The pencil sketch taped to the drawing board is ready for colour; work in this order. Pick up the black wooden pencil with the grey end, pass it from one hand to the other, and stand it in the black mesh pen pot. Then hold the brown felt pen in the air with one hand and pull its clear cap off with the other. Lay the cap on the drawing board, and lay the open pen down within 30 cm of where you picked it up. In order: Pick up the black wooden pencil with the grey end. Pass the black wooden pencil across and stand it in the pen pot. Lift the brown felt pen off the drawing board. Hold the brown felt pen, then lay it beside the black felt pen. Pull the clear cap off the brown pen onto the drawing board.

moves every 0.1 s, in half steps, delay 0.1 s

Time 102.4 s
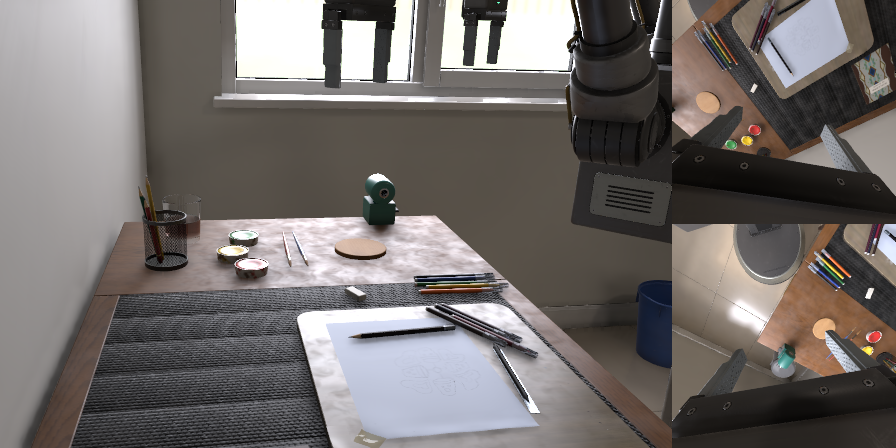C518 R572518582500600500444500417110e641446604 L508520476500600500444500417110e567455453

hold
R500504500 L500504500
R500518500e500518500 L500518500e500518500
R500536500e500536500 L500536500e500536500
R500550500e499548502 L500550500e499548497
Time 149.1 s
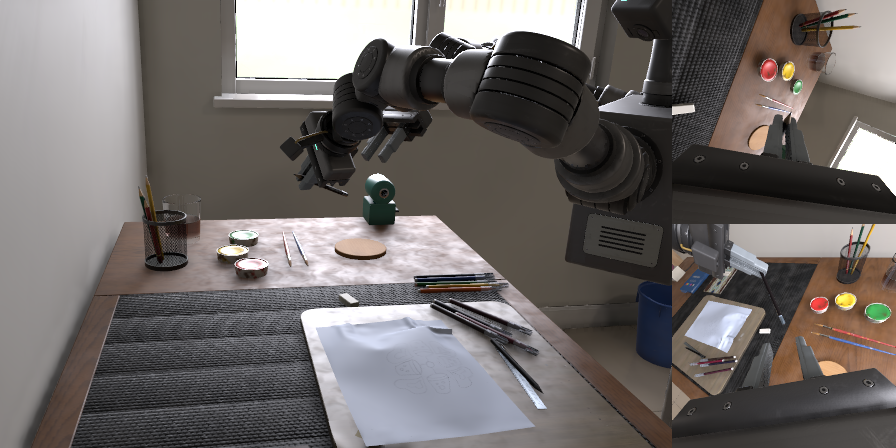C518 R520560553452564440432516572033e598519638 L487563515462568563471427562007e552513421

R516446539464516437500 L414420537477526546500
R515448537465516436500 L407428543477526546500
R514452534469516433500 L404434544476526548500
R512456530472516435500 L402444545476526548500
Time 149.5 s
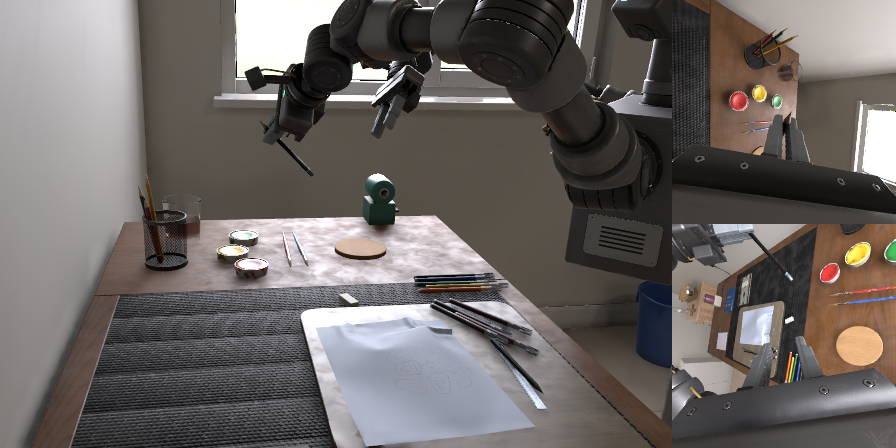C518 R523548561472563428457560568033e599518640 L470546522452564560507434575007e548498435

R512458526474514431500 L399450545473526549500
R512466521476512432500 L398460547470524550500
R511474514479512431500 L397468549469522549500
R510484507482510437500 L399480550468522551500e450512582
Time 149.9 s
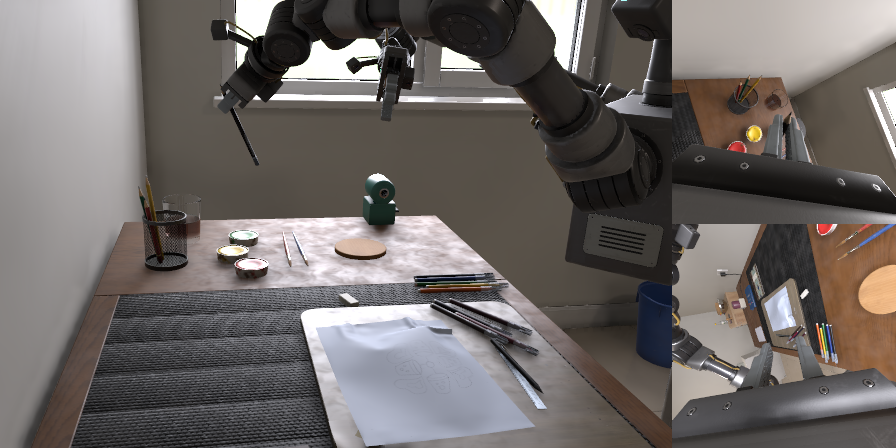C518 R526540567493556418499583556033e597515632 L450535532443558558540458581007e541491453

R508496497485508445500 L402496549466522550500e443534570
R506510487490506462500 L416520538469520545500e444548550
R504518482496502478500 L437540527472516538500e456544534
R504516487 L463546515482510527500
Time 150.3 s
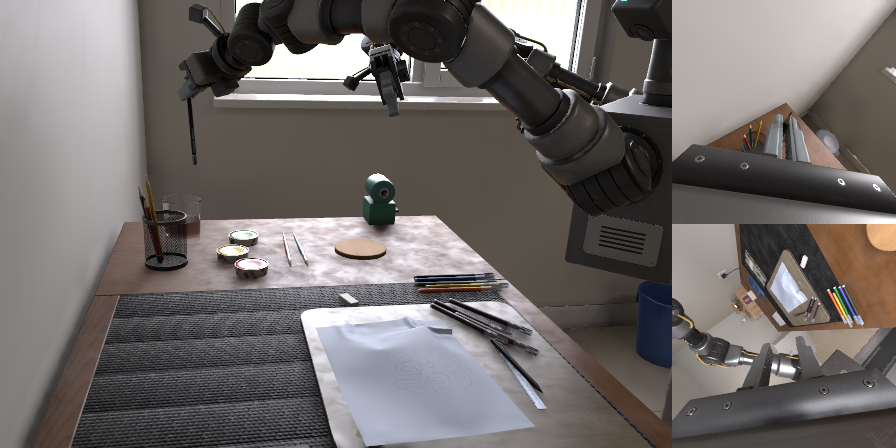C518 R528539566507546411536582545033e593516622 L429535543433550556563498577007e528498470

R504508493 L485538504
L496526498
L501514498
hold
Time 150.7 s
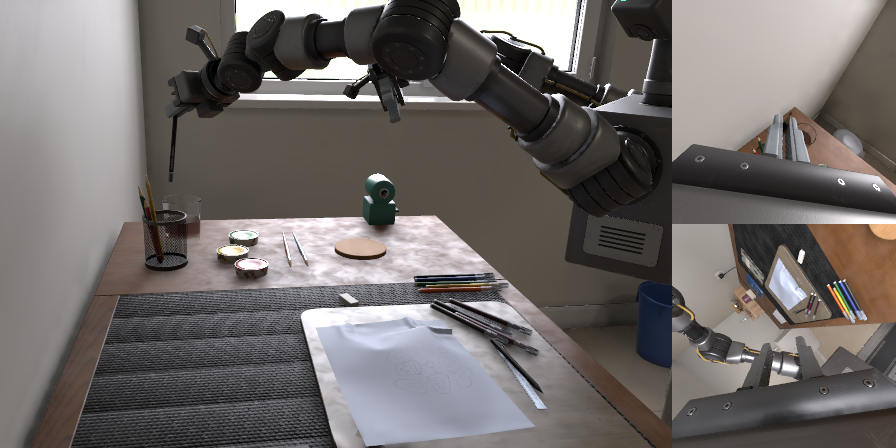C518 R528541565508546411537581545033e592517622 L425542544431547555565508575007e526501471

hold
hold
L500512500
L497530501
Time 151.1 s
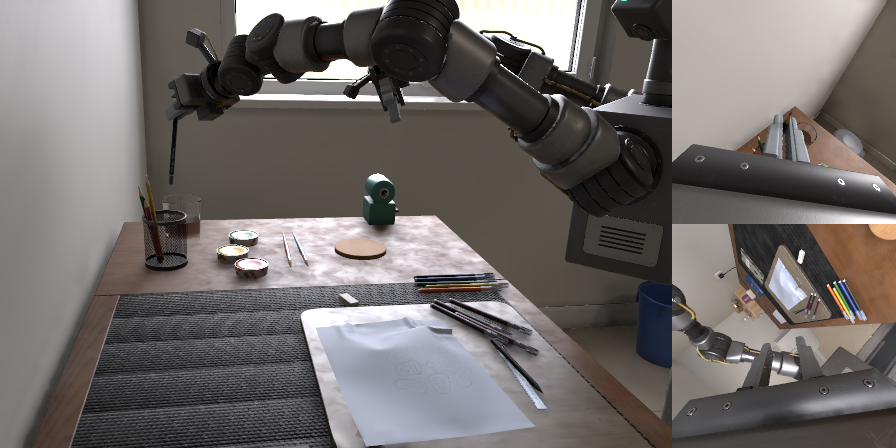C518 R528541565508546411537581545033e592517622 L425543544431547555565508575007e526501471

L496562503
L496586503
L499598502
L500598500
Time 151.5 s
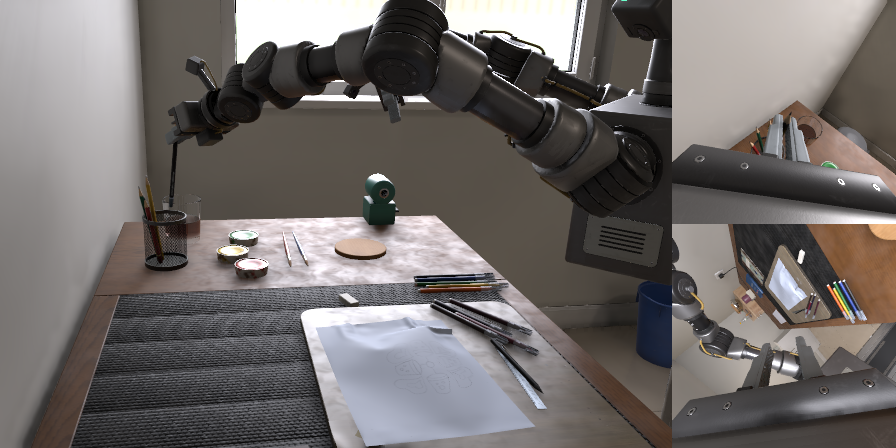C518 R528541565508546411537581545033e592517622 L425557544431547555565508576007e523506471

L503592499
L501578498
L500562500
L502550501
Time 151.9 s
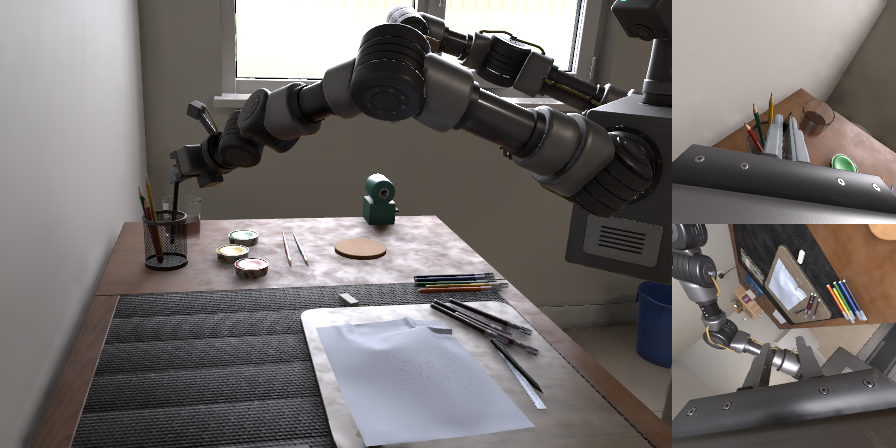C518 R528541565508546411537581545033e592517622 L425574544431547555565508576007e519515471

L502534501
L502522501
hold
hold
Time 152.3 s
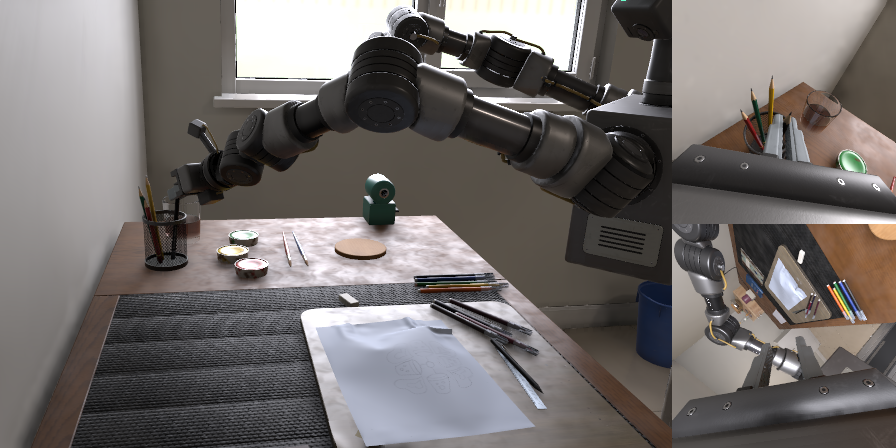C518 R528541565508546411537581545033e592517622 L425581544431547555565508576007e517519472

L500500500
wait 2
L502500501499500502524
hold
L502498501500500500500
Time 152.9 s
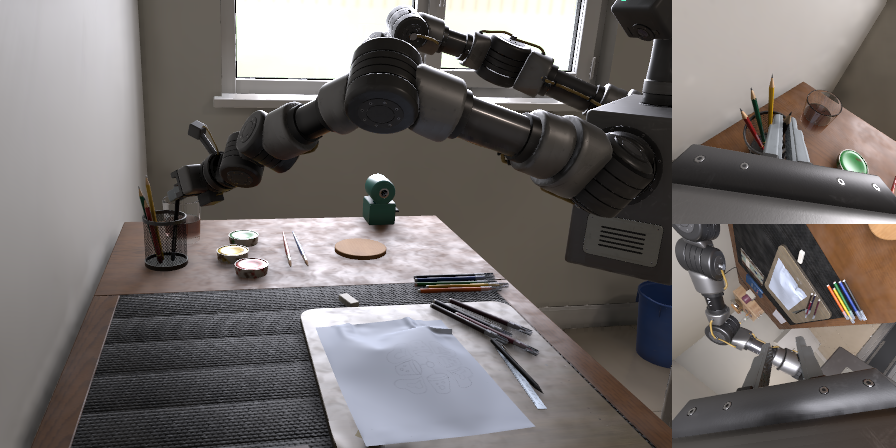C518 R528541565508546411537581545033e592517622 L425581545431546555565508575009e517519472

L500498500
hold
hold
L506496496
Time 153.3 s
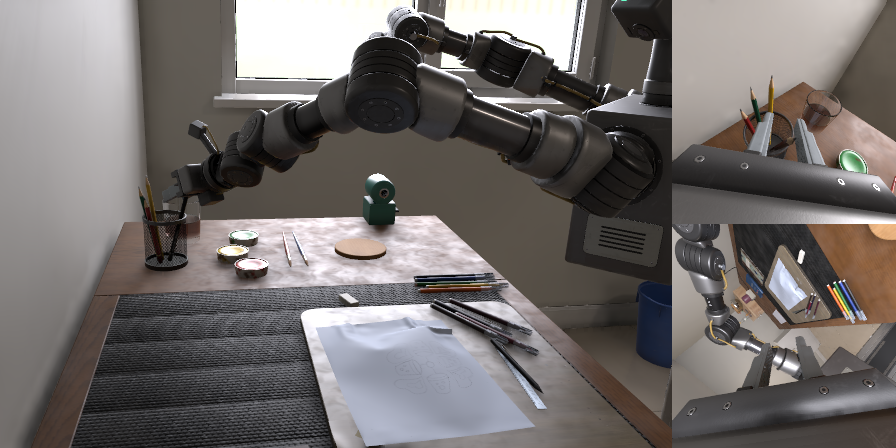C518 R528541565508546411537581545033e592517622 L425581545431546555565508575031e517519472

L517488488
L534476472
L553464457
L575458448496500498500
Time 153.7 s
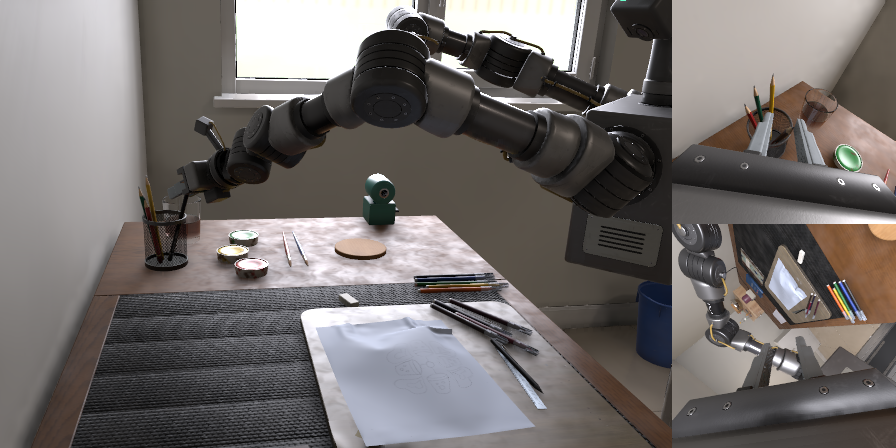C518 R528541565508546411537581545033e592517622 L431577539430546555565508576031e521515464

L594462446493500492500
L610472450483500485483
L617484454474502476500e562438457
L619494459467502468500e557430484
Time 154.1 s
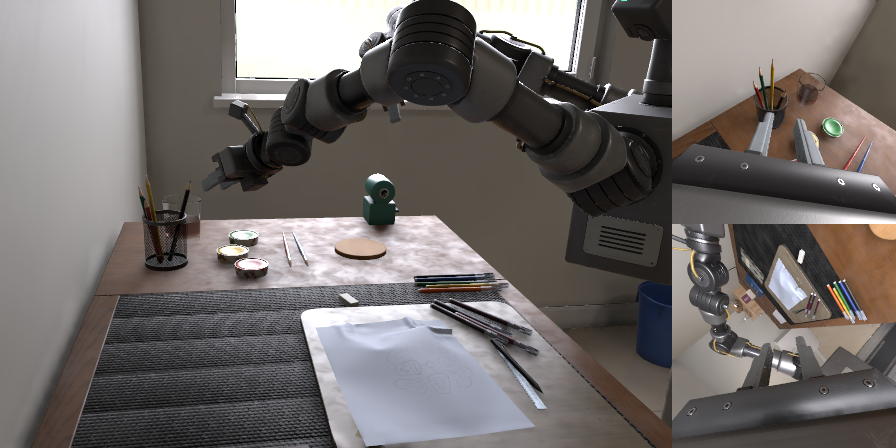C518 R528541565508546411537581545033e592517622 L449571530434555551566509575022e530507452

L618502461464500464500
L620506462461500462500
L623512461459500461500e538444523
L622516463458502459500e518472518
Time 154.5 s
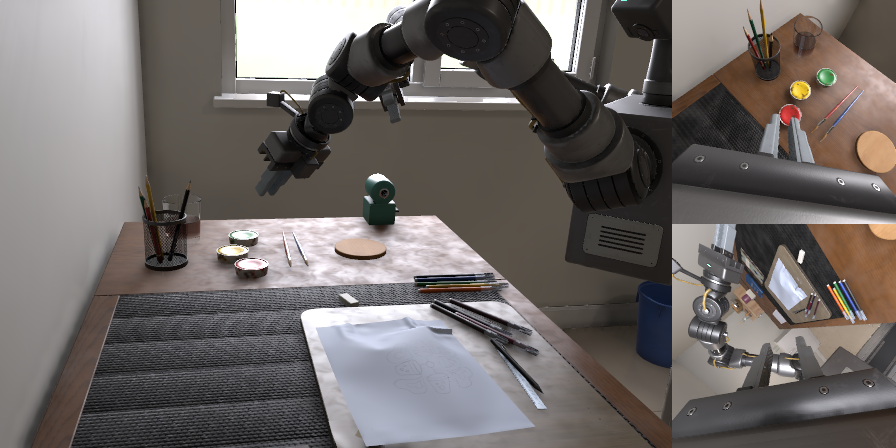C518 R528541565508546411537581545033e592517622 L473572522450580535569512572014e541493451

L622520463459502457500e504486520
L618522465459502457500e495486531
L620524466459502457500e483494538
L620528466457502456500e478496547
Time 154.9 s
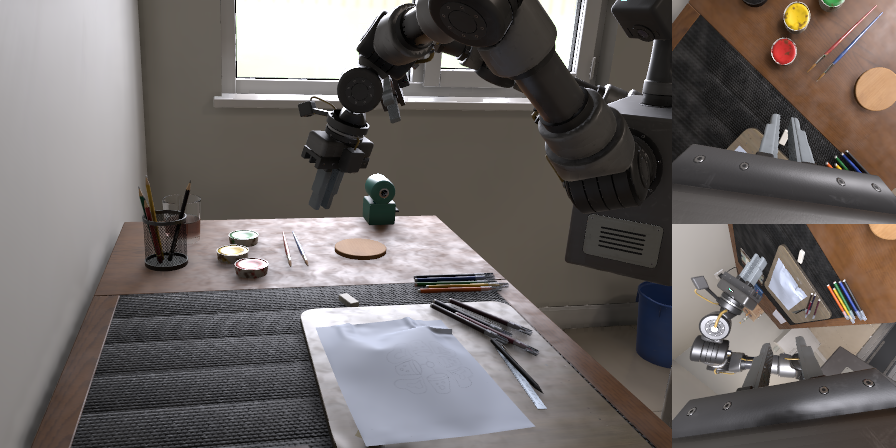C518 R528541565508546411537581545033e592517622 L498576514475596510573512567014e543489454

L618532465457502456500e473500554
L613536467460502455500e468506560
L613542467460502455500e465508565
L606548466462502456500e462514571
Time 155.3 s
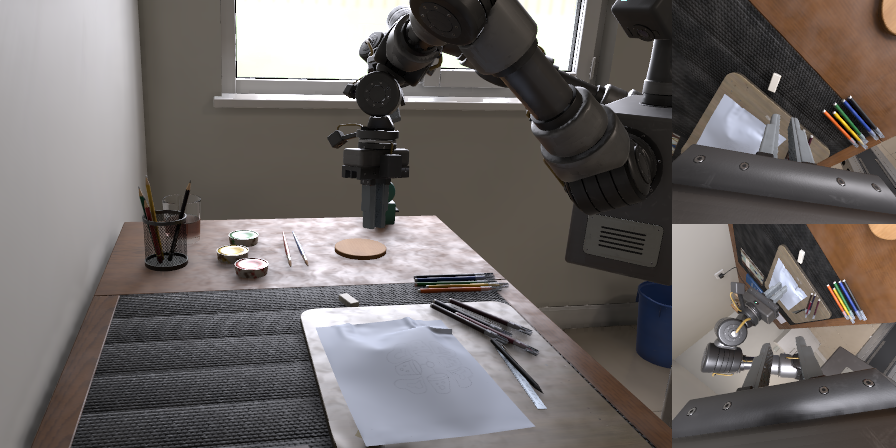C518 R528541565508546411537581545033e592517622 L521583507504598482577508563014e538489463

L598556466463502457500
L581560469468502461500
L561560472475500470500e448560546
L540552478485500481500e453564519
